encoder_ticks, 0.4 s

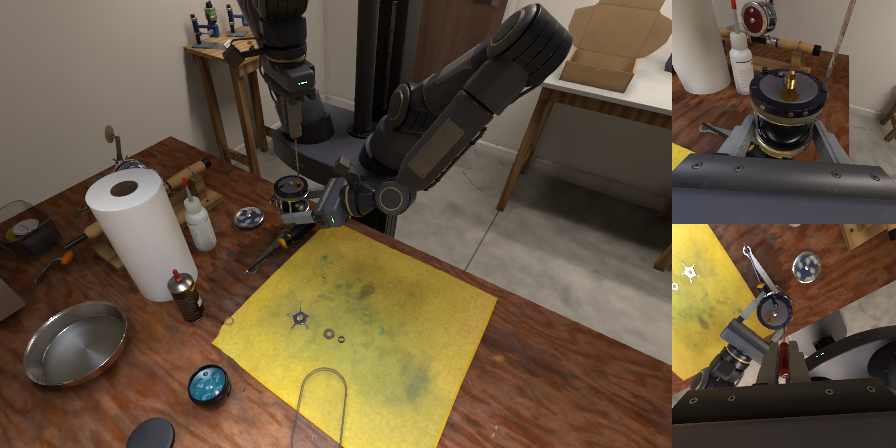R joints -41 36 14 74 -20 87 -99, 386 90 243, 0 0 -100, -42 -91 0, 11. L joints 42 34 27 125 65 41 27, 413 99 71, 31 -89 -34, -95 -32 -1, 69. Torso joints 529. Base. Camera 863 514 594, -60 -41 -69, -56 83 0
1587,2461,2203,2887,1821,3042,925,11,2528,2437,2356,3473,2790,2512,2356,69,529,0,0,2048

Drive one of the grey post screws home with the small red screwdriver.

1511,2451,2077,2896,1885,3022,1512,0,2528,2435,2356,3473,2790,2517,2360,59,529,0,0,2048
